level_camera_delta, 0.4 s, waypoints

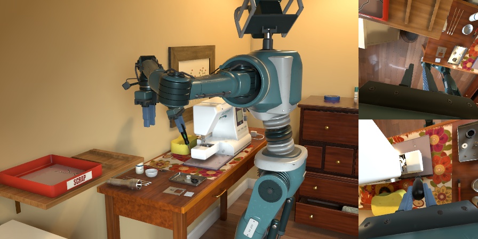R 8 438 1813, 32 95 2, -40 15 -90, 25. L -112 287 1286, 0 100 1, 48 0 88, 24. Base. Camera 1382, 0 21 98, 100 2 0

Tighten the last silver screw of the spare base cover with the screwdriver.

R500499502467403498475 L500500500500500500501 B500500500
